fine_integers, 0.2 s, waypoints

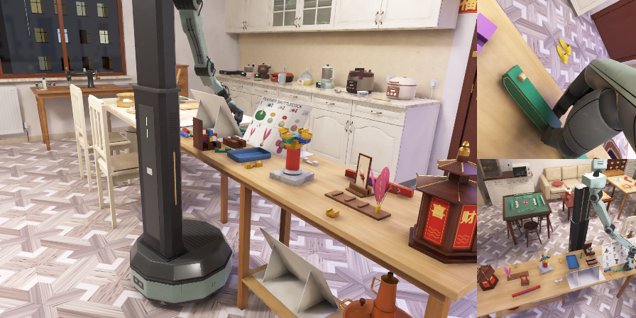R 608 172 27, -25 -33 -91, 96 -22 -19, 5, tips 21 38 148, 22 70 150, 8 53 79, -13 49 70. Base. Camera -1091 -1479 556, 69 66 -31, 69 -72 2
60778,17216,2733,22963,19068,-6273,468,2147,3770,14844,2152,7025,14996,817,5270,7875,-1301,4918,6966,0,0,0

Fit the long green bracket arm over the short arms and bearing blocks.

60764,17195,2899,22946,19064,-6308,0,2696,6523,13832,2643,4343,13844,814,5276,7871,-1299,4920,7035,0,0,-10
